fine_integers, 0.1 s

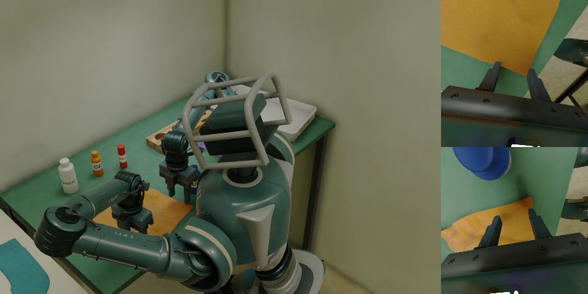R 283 -96 46, 0 0 -100, -99 12 0, 50. L 307 116 45, 1 0 -100, -99 12 -1, 50. Base. Camera -337 871 1073, 36 -72 -59, -90 -44 -1
28307,-9635,4624,-20804,23531,-36,5020,30655,11562,4521,-20812,23462,-98,4975,0,0,0

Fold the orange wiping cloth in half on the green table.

28351,-9502,2824,-20790,23523,-52,5020,30607,11430,2721,-20804,23461,-121,4975,-1,-6,2
